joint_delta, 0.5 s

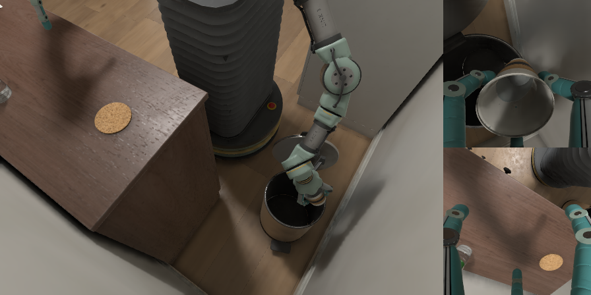R joints 115 44 -96 108 -109 118 113, 449 -216 1029, 0 0 -100, 0 100 0, 142, tips 0 -82 147, 71 41 147, -71 41 147. L joints 26 50 -66 55 68 -71 -32, 319 581 465, -17 36 -91, -31 86 40, 67, tips 0 41 146, 36 -21 146, -35 -21 147. Torso joints 284. Camera 750 545 1480, -35 -31 -88, -56 82 -6

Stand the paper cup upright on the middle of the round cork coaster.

R501500500500500501500500 L571575486765601276706485t500493499i491506498m509506498
